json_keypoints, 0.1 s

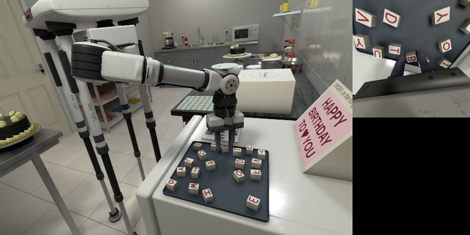R 693 64 29, 0 -1 -100, -61 -79 1, 34. Base. Camera 989 -406 409, -68 60 -42, 70 70 -12
{"arm": {"points": [693.3, 65.2, 149.0, 709.3, 85.8, 28.8, 676.2, 43.1, 29.3]}, "base": [0.0, 0.0, 0.000]}

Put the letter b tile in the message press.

{"arm": {"points": [693.4, 65.2, 146.1, 705.1, 80.4, 26.0, 680.6, 48.7, 26.2]}}
